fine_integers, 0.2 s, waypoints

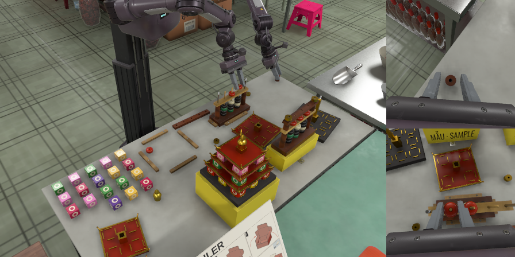R 499 -9 964, 47 -18 -86, -35 -94 0, 27. L 576 322 853, 49 8 -87, 17 -99 0, 38. Base. Camera 933 -1152 1812, -37 64 -67, 86 50 0
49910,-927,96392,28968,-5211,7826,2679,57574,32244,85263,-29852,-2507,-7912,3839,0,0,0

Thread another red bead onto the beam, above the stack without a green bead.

49870,-923,95007,28969,-5212,7827,27,57662,32251,84968,-29846,-2505,-7922,3839,5,-4,0
